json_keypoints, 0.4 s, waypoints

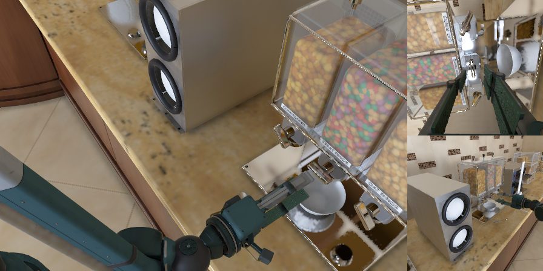R 718 -229 192, 100 1 -8, -8 15 -99, 49. Camera 285 -474 954, 35 51 -79, 82 -57 0
{"arm": {"points": [598.5, -229.9, 201.0, 720.9, -233.7, 225.8, 715.4, -223.5, 157.4]}}

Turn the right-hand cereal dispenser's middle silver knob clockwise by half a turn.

{"arm": {"points": [600.3, -227.8, 200.2, 721.3, -233.9, 230.9, 719.3, -223.1, 162.4]}}
